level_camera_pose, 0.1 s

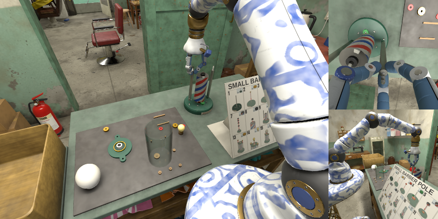R 122 365 671, 1 100 0, -99 1 12, 8, tips 0 -12 146, 10 6 146, -10 6 146. Base. Camera 589, -1 66 75, 100 1 0
R530591418501600500401501512008t500500500i500500500m500500500 B500500500

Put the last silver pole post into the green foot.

R531593417500600499401500511000t500514492i482490488m517490489
